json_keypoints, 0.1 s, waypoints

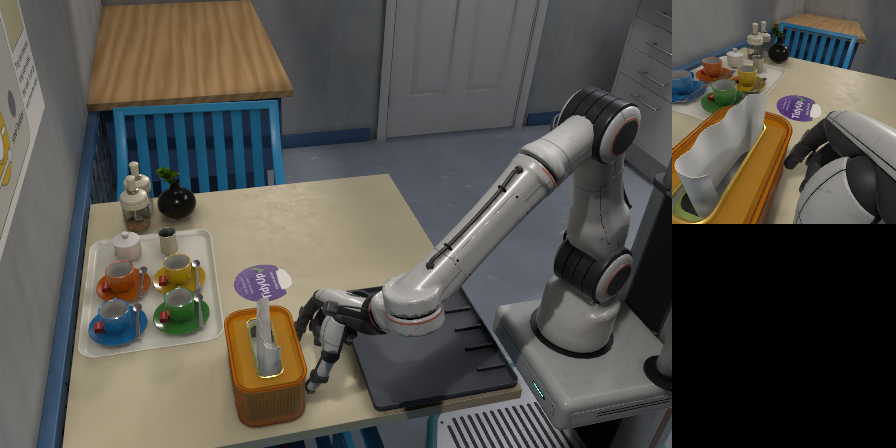R 649 42 800, 46 0 -89, 1 -100 0, 67, tips 21 6 177, 21 127 178, 9 62 105, -14 57 94, -30 55 84. Base. Camera 815 839 1655, -21 -79 -57, -97 24 3
{"arm": {"points": [594.6, 41.8, 906.4, 648.6, 85.9, 799.4, 649.8, -1.6, 799.7], "thumb": [20.9, 5.7, 176.7], "index": [20.9, 127.0, 178.3], "middle": [8.6, 61.8, 105.4], "ring": [-14.2, 57.1, 93.7], "little": [-30.0, 55.2, 84.4]}, "base": [0.0, 0.0, 0.000]}

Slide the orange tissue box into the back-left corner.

{"arm": {"points": [653.5, 43.9, 908.0, 704.8, 88.6, 799.9, 705.5, 0.8, 799.6], "thumb": [21.3, 5.1, 176.7], "index": [21.1, 127.2, 178.3], "middle": [8.6, 61.9, 105.5], "ring": [-14.3, 57.1, 93.9], "little": [-29.6, 55.3, 84.5]}, "base": [0.0, -0.1, 0.000]}
